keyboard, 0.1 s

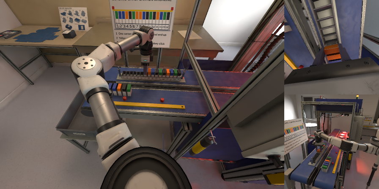R 21 431 594, 0 100 -1, 6 1 100, 43. Base. Camera 1394, 0 75 66, 100 0 0

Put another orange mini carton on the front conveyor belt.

> r8 s1 x6
